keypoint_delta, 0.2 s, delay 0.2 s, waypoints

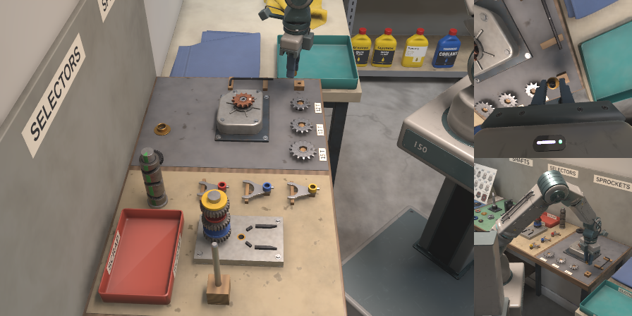R 132 735 1082, -1 100 0, 37 1 93, 25. Base. Camera 809, -2 70 71, 100 2 0

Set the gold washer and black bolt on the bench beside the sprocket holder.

R523521519510501524493501478 B501500500
